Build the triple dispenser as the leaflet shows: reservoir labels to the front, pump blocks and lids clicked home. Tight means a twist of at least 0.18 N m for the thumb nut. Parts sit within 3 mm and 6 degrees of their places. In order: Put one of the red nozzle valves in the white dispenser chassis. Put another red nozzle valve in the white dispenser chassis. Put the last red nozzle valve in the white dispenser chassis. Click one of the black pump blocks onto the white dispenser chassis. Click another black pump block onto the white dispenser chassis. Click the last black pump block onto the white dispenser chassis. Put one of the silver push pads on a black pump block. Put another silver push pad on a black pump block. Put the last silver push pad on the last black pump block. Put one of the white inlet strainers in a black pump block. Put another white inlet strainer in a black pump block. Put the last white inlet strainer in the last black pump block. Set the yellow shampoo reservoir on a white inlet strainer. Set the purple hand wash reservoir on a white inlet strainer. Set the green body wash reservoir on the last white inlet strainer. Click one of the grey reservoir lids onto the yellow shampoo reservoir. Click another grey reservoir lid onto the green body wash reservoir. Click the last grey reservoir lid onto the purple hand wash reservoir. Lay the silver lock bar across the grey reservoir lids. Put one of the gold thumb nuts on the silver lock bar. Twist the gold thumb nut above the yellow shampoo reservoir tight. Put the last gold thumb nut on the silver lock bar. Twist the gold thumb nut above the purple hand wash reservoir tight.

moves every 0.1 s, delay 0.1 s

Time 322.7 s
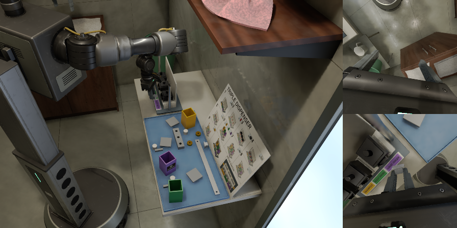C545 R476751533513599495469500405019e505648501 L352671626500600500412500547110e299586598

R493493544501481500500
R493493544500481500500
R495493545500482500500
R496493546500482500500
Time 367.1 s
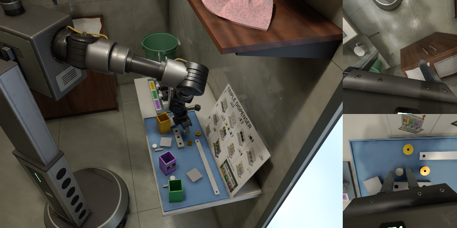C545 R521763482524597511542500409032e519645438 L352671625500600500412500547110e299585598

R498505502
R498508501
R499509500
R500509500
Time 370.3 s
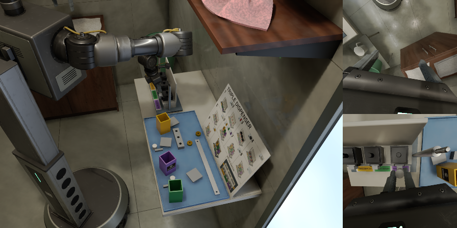C545 R485741538524597511542500409021e510645494 L352671626500600500412500547110e299585598

R489494555
R494494555
R500495556
R507497552
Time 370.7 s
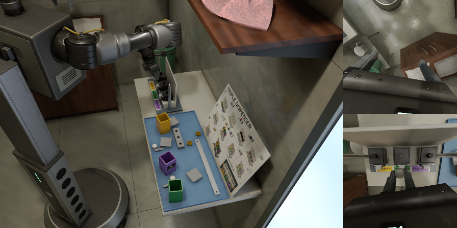C545 R481739561523597510542500409021e500644510 L352671626500600500412500547110e299585598

R512500546e478497523
R514505535
R513509523
R508512511
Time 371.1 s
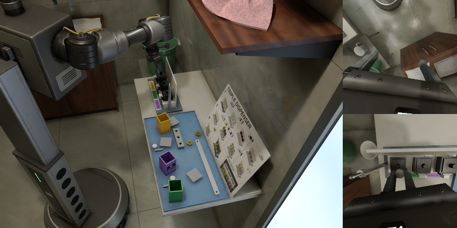C545 R485739577523597510542500409021e490644521 L352671626500600500412500547110e299585598

R503511503
hold
R501502499
hold
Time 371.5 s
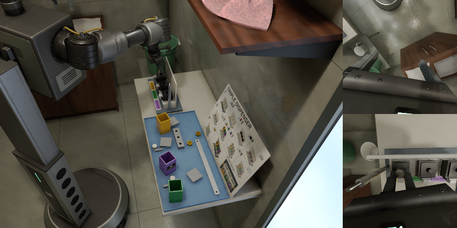C545 R487743580524597511542500409021e487647522 L352671626500600500412500547110e299585598

hold
hold
R500502500
R501505500
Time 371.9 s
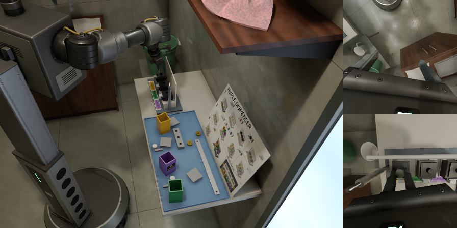C545 R487744580524597511542500409021e488647522 L352671626500600500412500547110e299585598

R500506500
R500506499
R500506500
R500506500
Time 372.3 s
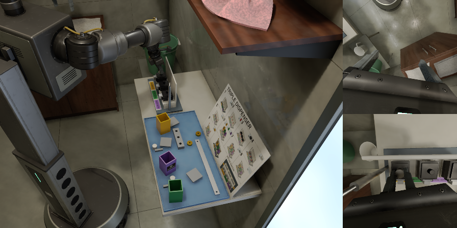C545 R488746580524597511542500409021e487648522 L352671626500600500412500547110e299585598

R500505500
R500505500
R500505500
hold
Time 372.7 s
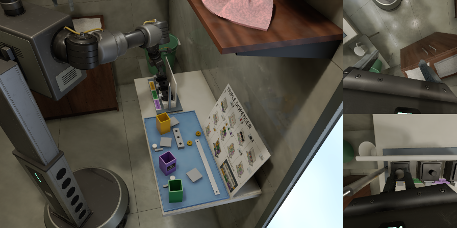C545 R488748580524597511542500409021e486650523 L352671626500600500412500547110e299585598

hold
R500500500
hold
hold
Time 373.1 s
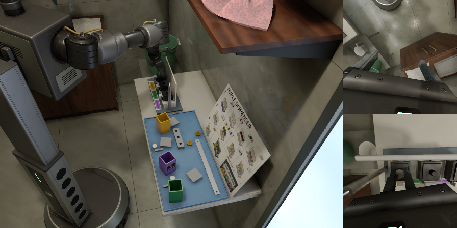C545 R488749580524597511542500409021e486650523 L352671626500600500412500547110e299585598

hold
R500500500500500500510
R500501499500500500508
hold
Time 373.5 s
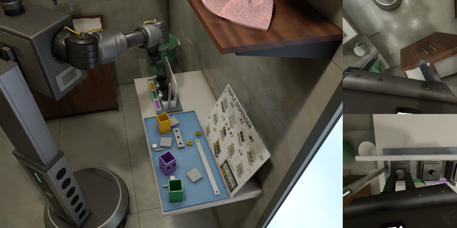C545 R488749580524597511542500409021e486650523 L352671626500600500412500547110e299585598

hold
R500498500
R498492499
R496486497
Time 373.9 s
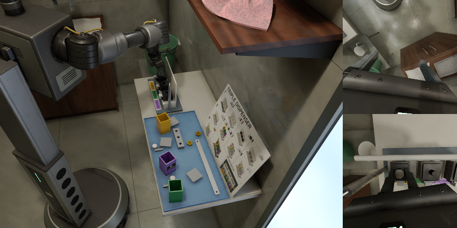C545 R488748580524597511542500409029e486650523 L352671626500600500412500547110e299585598

R495480494
R495479488
R496484474500502500500
R497490459500504500500
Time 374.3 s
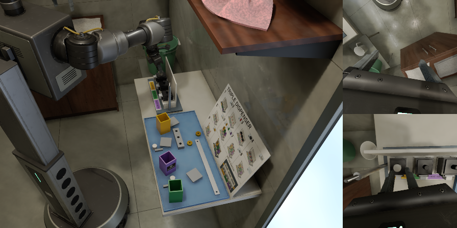C545 R485741576524597511542500409029e490645521 L352671626500600500412500547110e299585598

R499494449500506500500
R499496446500508499500e524490475
R499497444500509499500e519488479
R498497444500510499500e517483482
